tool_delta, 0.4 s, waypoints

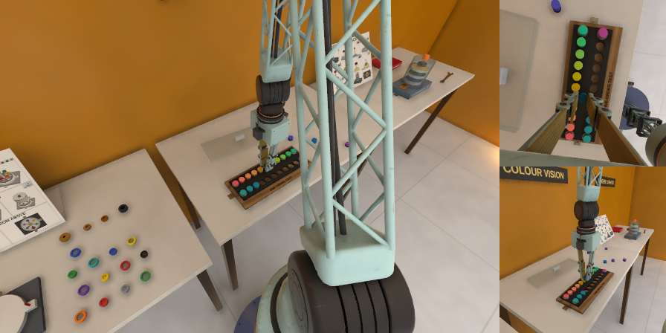R 69 701 624, 1 100 2, 58 1 -82, 23. Camera 1645, 0 76 65, 100 0 0

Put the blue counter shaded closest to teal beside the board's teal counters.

R457531513498498500477
